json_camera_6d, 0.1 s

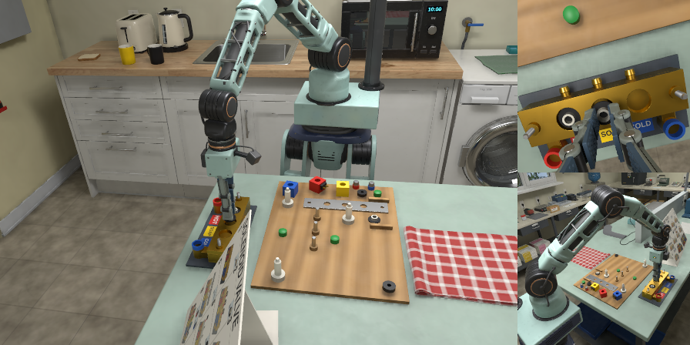R -76 94 1070, 5 86 51, -18 50 -84, 16. Base. Camera 709, -5 -86 -51
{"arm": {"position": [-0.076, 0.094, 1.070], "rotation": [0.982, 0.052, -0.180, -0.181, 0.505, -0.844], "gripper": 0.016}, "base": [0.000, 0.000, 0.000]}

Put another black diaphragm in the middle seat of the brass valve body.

{"arm": {"position": [-0.076, 0.099, 1.074], "rotation": [0.982, 0.052, -0.180, -0.181, 0.505, -0.844], "gripper": 0.000}, "base": [0.000, 0.000, 0.000]}
